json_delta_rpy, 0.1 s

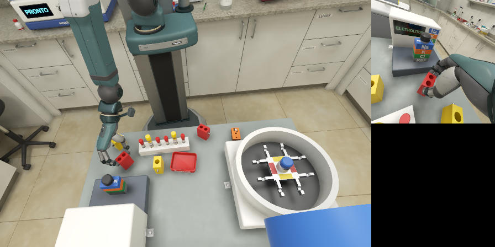R 554 -172 73, 26 24 -94, 68 -74 0, 40, tips 16 19 125, 24 74 125, 6 74 125. Base. Camera 900 64 669, -60 2 -80, 15 99 -8

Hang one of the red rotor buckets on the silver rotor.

{"arm": {"position": {"x": 5.6, "y": 16.2, "z": 16.9}, "rotation": {"roll": 0.0, "pitch": 0.0, "yaw": 1.9}, "grip": 0.26, "thumb": {"thumb_x": -0.6, "thumb_y": 0.9, "thumb_z": -0.1}, "middle": {"middle_x": 0.4, "middle_y": -1.2, "middle_z": -0.5}}}
